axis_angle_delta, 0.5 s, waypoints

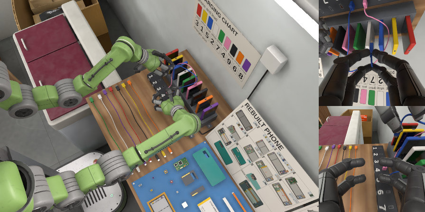R 620 20 161, 6 85 -52, 100 -5 4, 23, tips 18 -19 131, 18 20 131, -18 20 131, -18 -20 131. L 696 99 219, 67 -20 -72, 24 97 -5, 1, tips 18 7 146, 18 -10 146, -18 -4 147, -18 5 147. Base. Camera 366 -433 1172, 19 37 -91, 87 -49 -2

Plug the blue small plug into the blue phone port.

right position: 1.8 2.0 0.0; rotation: 0.65 -0.08 -0.75 17.2; gripper: 2.3; thumb: 0.0 0.0 0.0; index: 0.0 0.1 0.0; middle: 0.0 0.0 0.0; ring: 0.0 0.0 0.0
left position: 5.8 1.4 0.0; rotation: 0.20 0.20 0.96 14.7; gripper: 0.0; thumb: 0.0 -2.9 -2.0; index: 0.0 4.2 -3.1; middle: 0.0 4.3 -3.6; ring: 0.0 -4.5 -3.6
base: 0.0 0.0 0.0
